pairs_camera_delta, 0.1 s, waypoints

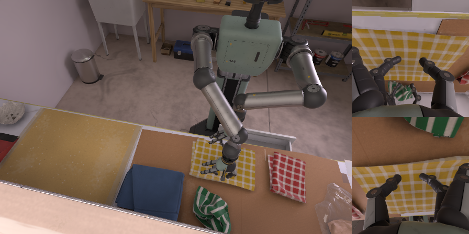R 238 295 1124, -2 66 75, -96 -22 17, 40, tips 0 -30 145, 23 101 131, 0 28 146, -23 102 130. L 294 158 1224, -7 79 61, 96 21 -17, 40, tips 0 29 145, 23 -102 129, 0 -28 147, -23 -102 130. Base. Camera 1979, 1 -61 -79

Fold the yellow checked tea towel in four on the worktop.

R: position x=+7 y=+5 z=+2 rotation rx=+0.0 ry=-2.6 rz=-2.0 grip=+1 thumb thumb_x=+0 thumb_y=+0 thumb_z=+0 index index_x=+0 index_y=+3 index_z=-3 middle middle_x=+0 middle_y=+1 middle_z=+0 ring ring_x=+0 ring_y=+1 ring_z=-1 | L: position x=-6 y=-2 z=+8 rotation rx=+0.3 ry=-2.5 rz=-2.2 grip=+1 thumb thumb_x=+0 thumb_y=+1 thumb_z=+0 middle middle_x=+0 middle_y=+1 middle_z=+0 ring ring_x=+0 ring_y=-1 ring_z=-1 | base forward=-1 left=+0 turn_left=+0.0
